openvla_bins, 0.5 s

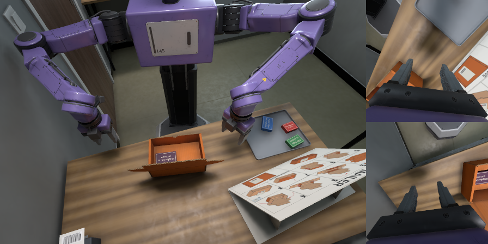R -289 67 709, 5 57 82, 99 -13 3, 50. L 189 47 704, 4 58 82, 65 60 -46, 68. Base. Camera 1579, -5 -57 -82

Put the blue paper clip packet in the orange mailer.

128 128 128 128 128 128 136 217 79 169 123 86 68 185 128 128 128
